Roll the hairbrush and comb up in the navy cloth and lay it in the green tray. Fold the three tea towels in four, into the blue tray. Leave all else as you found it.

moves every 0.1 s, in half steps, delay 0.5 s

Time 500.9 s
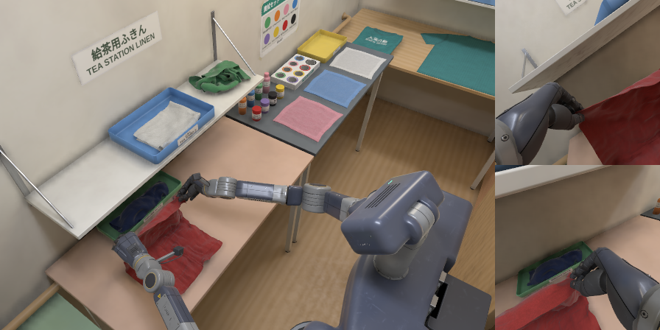C546 R440780476431570481479505598000t514538625i522551626m504552626r487547622l472549609e560747450 L405771421456574551552568448000t515460625i522448626m502452626r488453621l472451609e475755310

R520516482502500494500 L525522480498500495500
R520516482501500492500 L525520480497500497500
R520514482501498492500 L525522480497500497500
R519516484501498492500 L523520481497500497500
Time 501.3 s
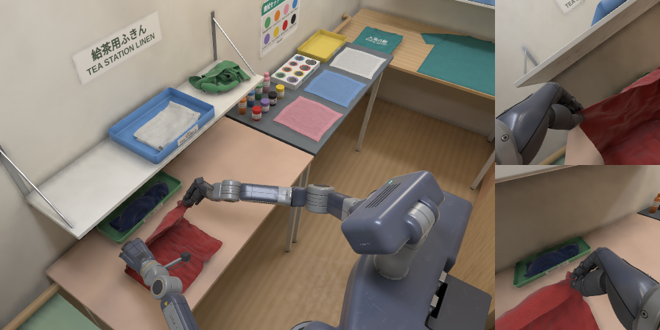C546 R444782472434573481479506598000t514538625i522551626m504552626r487547622l472549609e563749450 L410774417457575550554566447000t515460625i522448626m502452626r488453621l472451609e478757304

R519516484501500492500 L525522482496500494500
R520516482501500492500 L523522481
R520516482499498493500e504502502 L523522481497502497500
R519516484499498493500e503500503 L523522481497502497500
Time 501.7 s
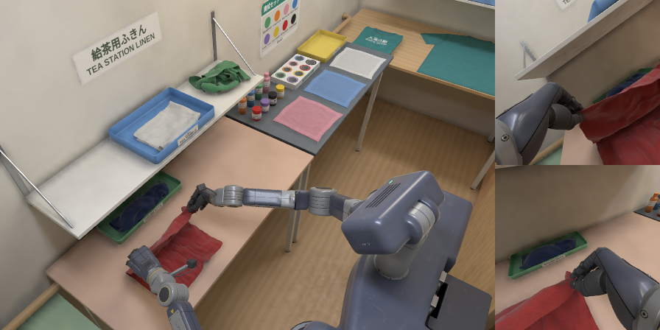C546 R449786468439577482479506598000t514538625i522551626m504552626r487547622l472549609e565752449 L416780412460578549556563446000t515460625i522448626m502452626r488453621l472451609e481761300

R519516486499500491500 L523524481498500495500
R518518483499500491500 L522526483496500494500
R518520483499498491500 L522524483495500496500
R517520485501498492500 L522524483497500497500
